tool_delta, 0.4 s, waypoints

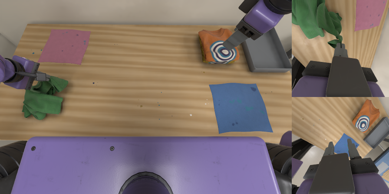R 238 281 285, 0 97 26, 65 -20 73, 45. L -395 471 275, -1 92 40, 36 -37 86, 2. Base. Head 0 68. Camera 652, 0 93 37, 100 0 0

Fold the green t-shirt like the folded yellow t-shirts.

R500500500500500500500 L485543447497501525501
